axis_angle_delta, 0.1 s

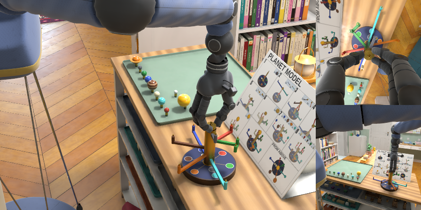R 659 -427 171, -4 -2 -100, -95 -32 4, 18, tips 0 -22 176, 15 18 177, -15 20 177. Base. Camera 273 -1669 1047, 15 83 -53, 98 -18 -1

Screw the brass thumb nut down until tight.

position: -0.2 0.0 0.0; rotation: 0.00 0.00 1.00 18.0; gripper: 0.3; thumb: 0.0 1.5 -0.6; index: 0.0 -0.8 -0.3; middle: 0.0 -1.2 -0.4
base: 0.0 0.0 0.0
